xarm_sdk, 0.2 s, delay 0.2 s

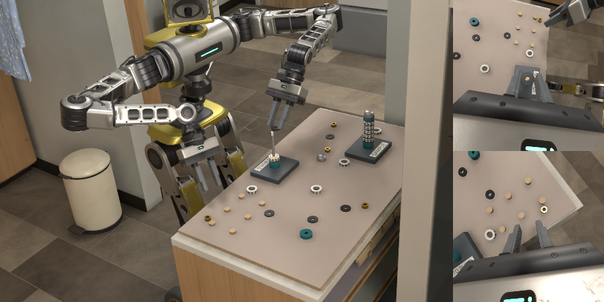R 397 -303 88, 48 -13 -87, -26 -97 0, 31. L 431 -59 177, 4 -61 -79, -100 -7 0, 28. Base. Camera 1522 -1226 1080, -64 56 -52, 71 70 -10
right.set_servo_cartesian([396.8, -302.5, 88.0, -179.9, -30.0, -14.9])
right.set_gripper_position(236)
left.set_servo_cartesian([431.3, -59.3, 177.3, 179.9, -37.9, -86.1])
left.set_gripper_position(215)
base.move(0.0, 0.0, 0.0)

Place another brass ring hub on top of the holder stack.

right.set_servo_cartesian([426.4, -354.7, 51.9, -179.7, -29.9, -23.6])
left.set_servo_cartesian([420.5, -65.4, 172.0, 179.9, -37.9, -85.6])
left.set_gripper_position(0)
base.move(-0.2, 0.0, 0.0)
